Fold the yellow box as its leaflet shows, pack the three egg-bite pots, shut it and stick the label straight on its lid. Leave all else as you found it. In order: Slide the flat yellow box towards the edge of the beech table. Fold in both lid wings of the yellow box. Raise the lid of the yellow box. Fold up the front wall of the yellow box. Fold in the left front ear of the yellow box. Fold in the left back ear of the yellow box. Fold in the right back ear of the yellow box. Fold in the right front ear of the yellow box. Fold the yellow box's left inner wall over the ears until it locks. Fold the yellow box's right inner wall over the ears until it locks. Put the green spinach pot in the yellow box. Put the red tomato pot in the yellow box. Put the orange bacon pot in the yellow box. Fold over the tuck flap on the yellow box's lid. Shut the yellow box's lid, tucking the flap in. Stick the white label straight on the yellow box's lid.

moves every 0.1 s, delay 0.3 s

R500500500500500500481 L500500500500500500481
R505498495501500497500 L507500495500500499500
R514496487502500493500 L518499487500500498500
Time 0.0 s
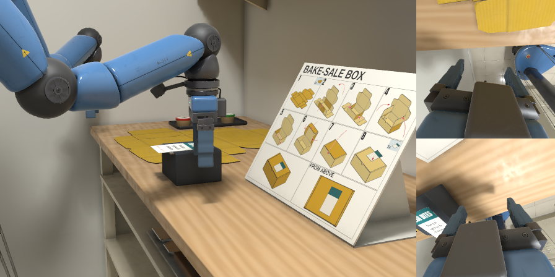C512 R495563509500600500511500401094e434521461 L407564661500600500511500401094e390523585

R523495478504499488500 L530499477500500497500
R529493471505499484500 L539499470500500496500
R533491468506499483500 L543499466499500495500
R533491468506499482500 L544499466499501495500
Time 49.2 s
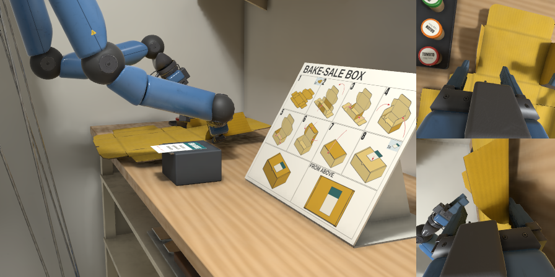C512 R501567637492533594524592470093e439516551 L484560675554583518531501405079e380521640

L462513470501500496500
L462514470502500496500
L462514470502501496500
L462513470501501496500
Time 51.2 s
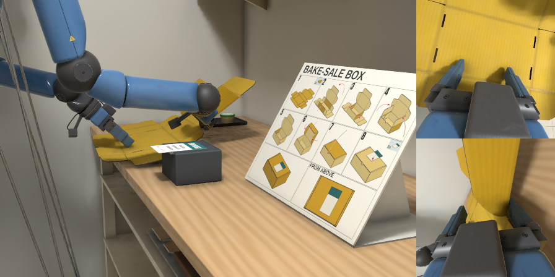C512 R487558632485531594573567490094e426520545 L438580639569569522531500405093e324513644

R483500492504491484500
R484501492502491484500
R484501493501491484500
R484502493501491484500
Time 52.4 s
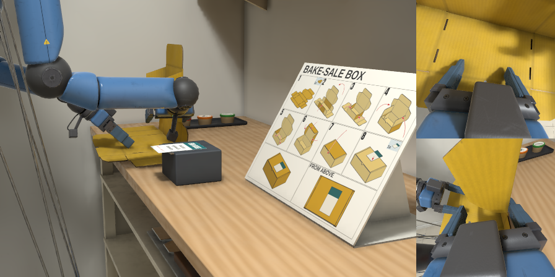C512 R467560622473541587596501529094e412523538 L438581639568570522531500405093e324513644

R492508493496491484500
R493508493495491485500
R493508494495491485500
R494508494495490485500
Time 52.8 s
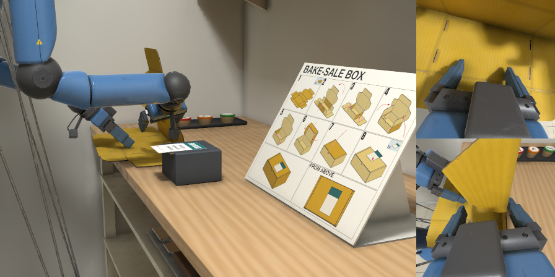C512 R463563619474553581589480542094e407523536 L438581639568570522530500405094e324514644

R495508494495489486500
R496509494494489487500
R497509494493490487500
R496508494492490487500
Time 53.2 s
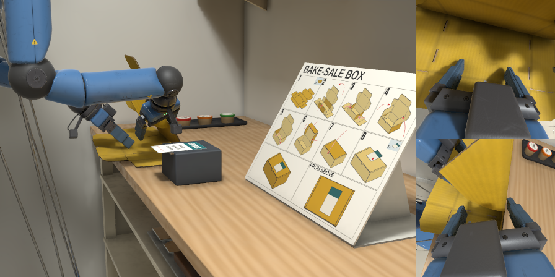C512 R460567615477564573575464556094e404522534 L438581639568570522530500405094e325514644

R497507494491489487500
R497507494491489488500
R498507494491489489500
R498507494490488490500
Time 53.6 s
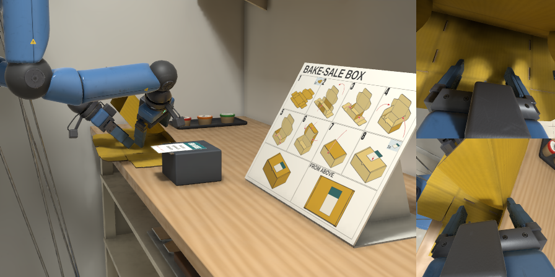C512 R458570612480576561557458571093e403522533 L438581639568570522530500405094e325514644

R499506495490489490500
R498506496492491492500
R498505497494493495500
R498505497496495498500
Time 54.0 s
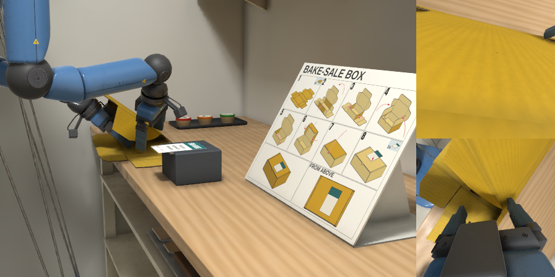C512 R457573610485587547537461584094e403522533 L438581639568570522530500405094e325514644

R497505498
hold
hold
hold
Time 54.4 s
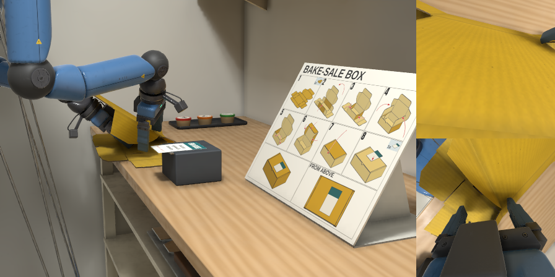C512 R457573609489591541527464589094e404522533 L438581639568570522530500405094e325514644

hold
hold
hold
R497502501500502503500
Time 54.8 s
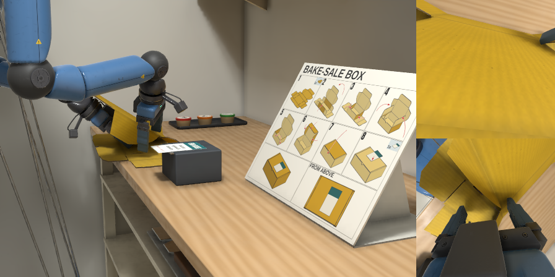C512 R457573609488591541527464589094e404522533 L438581639568570522530500405094e325514644

R497500504503506506500
R497498507506509508500
R498496510508511510500
R500495511509512511500
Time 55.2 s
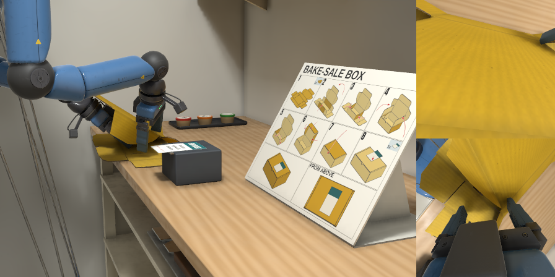C512 R457573609488590542531463588093e404522533 L438581639568570522530500405094e325514644

R502494510509512511500
R503493508509511512500
R504493508509510512500
R504494507508510513500
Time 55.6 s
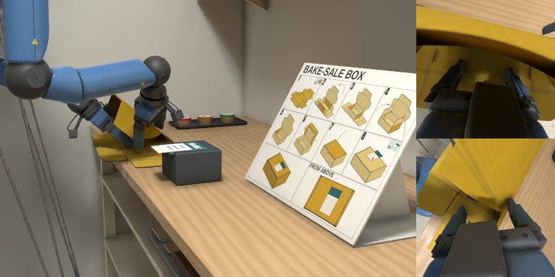C512 R456571613483581556550458576093e403522532 L438581639568570522530500405094e324514644

R505493507507511514500
R506493507506511514500
R506492508506510514500
R506492507505510514500
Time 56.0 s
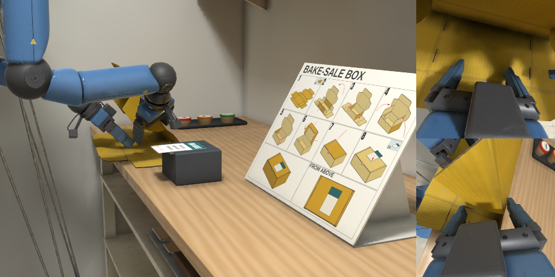C512 R458568616479569569569461560093e403522533 L438581639568570522530500405094e325514644

R506492507505509515500
R507493507505508516500
R509493507505509516500
R510493506504509515500
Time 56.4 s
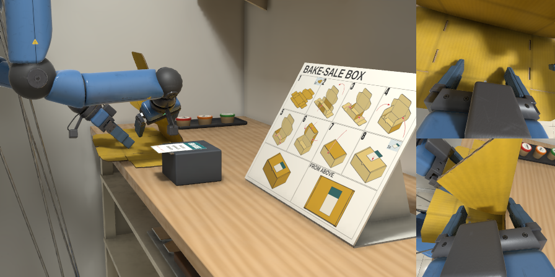C512 R460565619477558578585473545093e404522534 L438581639568570522530500405094e325514644

R511493504503508516500
R513493502503508516500
R515493500503508516500 L499507502500501502500
R518492493502509516500 L498504504502504502500
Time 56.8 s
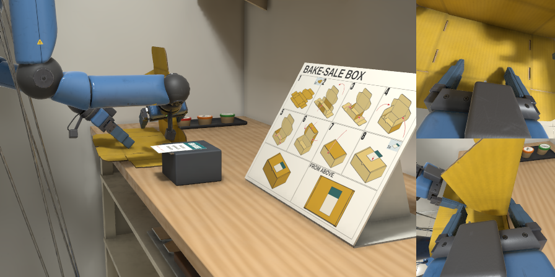C512 R464561622475546585594492532093e407523536 L438581639568570522530500405094e325514644

R520491486499509514500 L497502507504508503500
R512495482492507506500 L497499509506512504500
R502501483486503498500 L497496511508515504500
R489507492483501495500 L497494511509517504500
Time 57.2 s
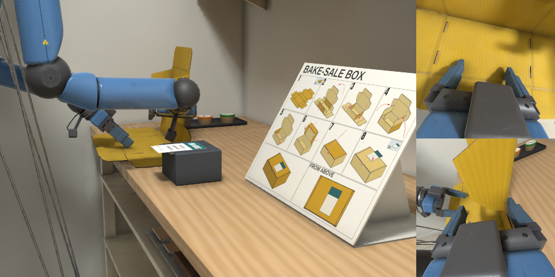C512 R471558620477537590597515519093e411523538 L438580640569570520526502403094e324513643

R482510502482500494460 L497491510509517503500
R479512508483499493460 L497490510508517502500
R481511512483497493460 L497492509508518502500
R484511516483496494460 L498492507508518502500
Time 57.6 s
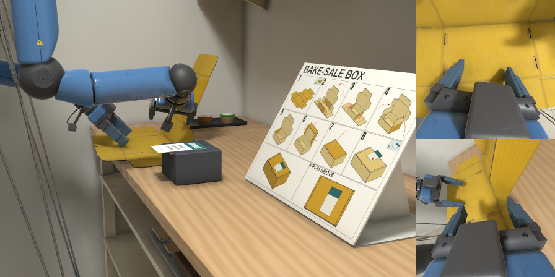C512 R470559615482556581598517511093e408523537 L436578644569572512503513401094e320512633

R487510520484495494472 L497492506508517502500
R489512523485494493500 L496493505508517502500
R492513525485494493500 L494495504508517503500
R494515525484494493500 L492495503508517503500
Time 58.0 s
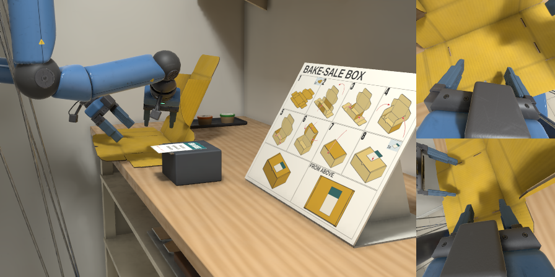C512 R462564621485576563599510512053e407523536 L435574647568573502477524406094e322512621

R497516525484494493500 L491497501508517503500
R499518524484494493500 L490499499508517503500
R501519523485494494500 L490499497508517503500
R502516519487495496500 L489500495508517503500
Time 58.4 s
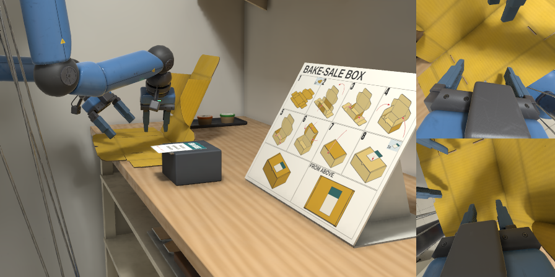C512 R459570632489590541598503520046e414522544 L432572648565576494453533418094e325512614

R501510514491496497500 L488502494508517502500
R501505507496498498500 L488503493507517502500
L487503492507517503500
L486504491507517502500
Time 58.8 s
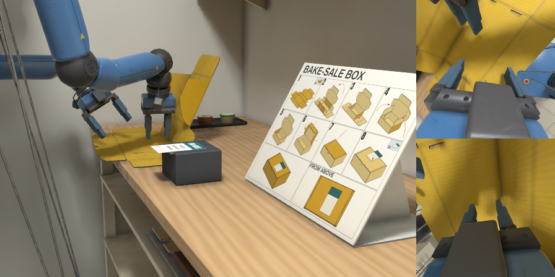C512 R460578641494598521596501527046e422519559 L427572647559580487433540438094e327512611

R500499499500500500500 L486504491507517501500
L489504494506514501500
L492503496504510501500
L495501498
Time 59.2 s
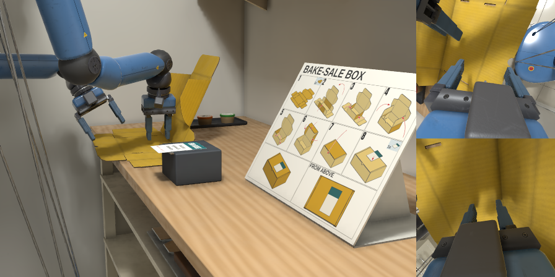C512 R460579642494598519596500528046e423518562 L421574643553583481418543462094e327511609

hold
hold
hold
R498508500 L500505500
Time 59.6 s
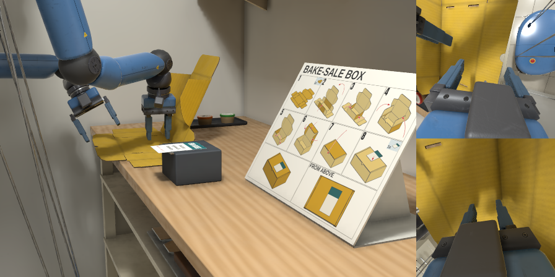C512 R460579642494598518596500528046e423518562 L418574642550584479414544475094e327510607

R497516501 L499509500500500501500
R497519501 L499512500
R497516501 L500514500
R497517500 L503514502
L508510505
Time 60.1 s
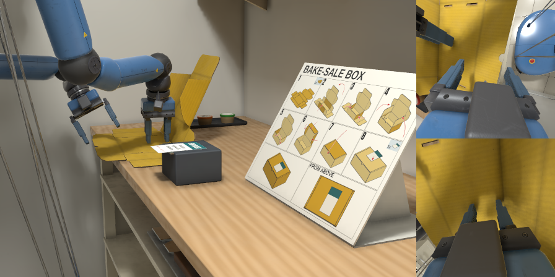C512 R459582642494598518596500528046e423518562 L418576642549585479414544474094e327511608

R497517500 L512505506
L513501506
L509495505
L504490504
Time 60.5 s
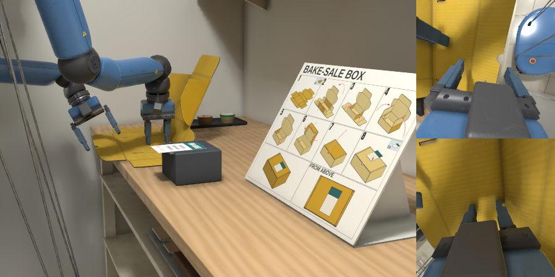C512 R459582642495598518596500528046e423517563 L419582642549585479414544475094e329512609

L503487504
L505485505
L508484507499500501500
L511483509499500503500
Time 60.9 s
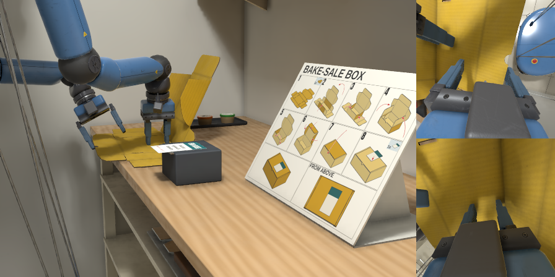C512 R459583642495598518596500528046e423517563 L422580643549585479414544475094e330513612

L514482510499500504500
L518483511499500504500
L522484513499499504500
L525486515499499503500
